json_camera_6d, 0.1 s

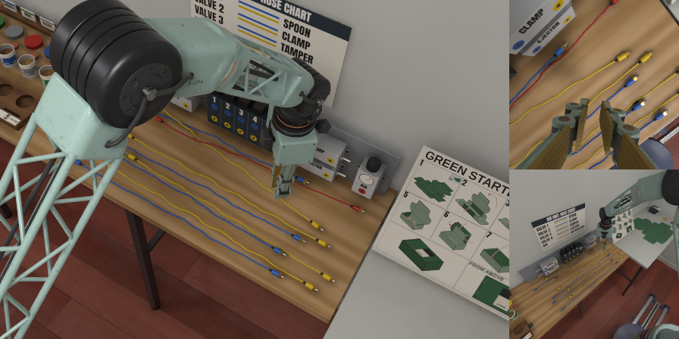R 60 39 1343, -8 58 81, 17 81 -56, 21. Base. Camera 2098, 5 -57 -82
{"arm": {"position": [0.060, 0.039, 1.343], "rotation": [0.982, -0.093, 0.166, 0.172, 0.808, -0.563], "gripper": 0.021}, "base": [0.000, 0.000, 0.000]}

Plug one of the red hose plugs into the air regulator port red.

{"arm": {"position": [0.117, 0.052, 1.370], "rotation": [0.996, 0.085, 0.011, -0.063, 0.813, -0.579], "gripper": 0.000}, "base": [0.000, 0.000, 0.000]}
